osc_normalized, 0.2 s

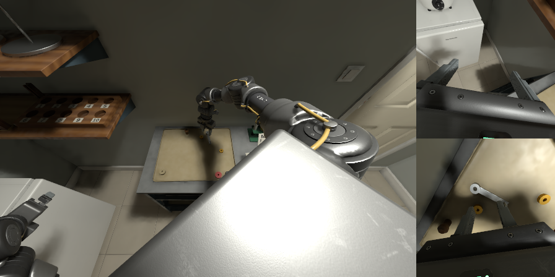R 567 -428 70, 0 0 -100, -97 -22 0, 47. L 512 324 337, 69 21 -69, 29 -96 0, 110. Base. Head -41 54. Camera 106 -48 810, 45 -38 -81, -65 -76 0

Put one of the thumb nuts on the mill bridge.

[0.086, 0.112, -0.088, 0.008, 0.006, 0.099, 0.14, 0.000, 0.000, 0.000, 0.000, 0.000, 0.000, -1.00, 0.000, 0.000, 0.000, 0.000, 0.000]
